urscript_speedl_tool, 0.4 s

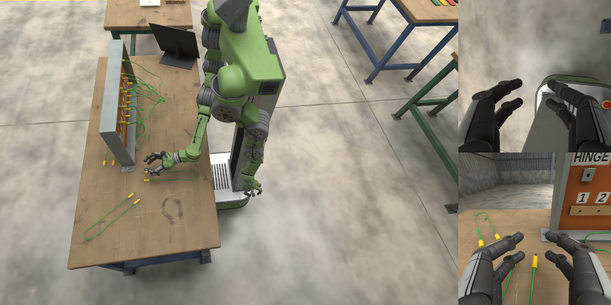R -330 1196 577, -93 31 -18, -19 0 98, 34, tips 18 -25 146, 18 25 147, -18 26 146, -18 -25 146. L 288 1542 580, 28 96 -7, -95 27 -14, 40, tips 18 28 147, 18 -28 147, -18 -28 147, -18 28 147. Base. Camera 2112, 7 87 49, 100 -8 0

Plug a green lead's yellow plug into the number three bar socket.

speedl(in_tool([-0.043, -0.002, 0.013, 0.00, 0.00, 0.00]), a=5) # right
rq_move(206) # right
set_thumb([0.000, 0.010, 0.000]) # right
set_index([0.000, -0.013, 0.000]) # right
set_middle([0.000, -0.011, 0.000]) # right
set_ring([0.000, 0.016, 0.000]) # right
speedl(in_tool([0.000, 0.000, 0.000, 0.00, 0.00, 0.00]), a=5) # left
rq_move(173) # left
set_thumb([0.000, 0.000, 0.000]) # left
set_index([0.000, 0.000, 0.000]) # left
set_middle([0.000, 0.000, 0.000]) # left
set_ring([0.000, 0.000, 0.000]) # left
set_base([0.000, 0.000, 0.000])
